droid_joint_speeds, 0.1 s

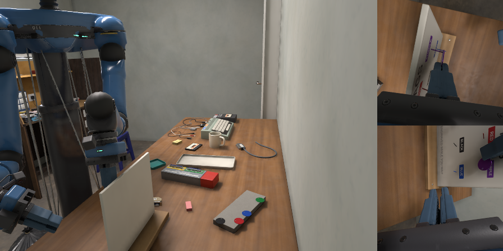R joints 22 15 95 54 -95 27, 580 -220 139, 41 71 -58, 38 44 81, 9. L joints -30 39 81 -2 -102 155, 620 -85 190, 27 -12 -95, -79 -59 -15, 0. Torso joints 632. Camera 1209 -304 521, -74 62 -27, 65 76 -5

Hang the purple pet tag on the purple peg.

[0.00, 0.00, 0.00, 0.00, 0.00, 0.00, 0.90, 0.04, 0.03, -0.09, 0.01, 0.05, -0.03, 1.00, 0.000]
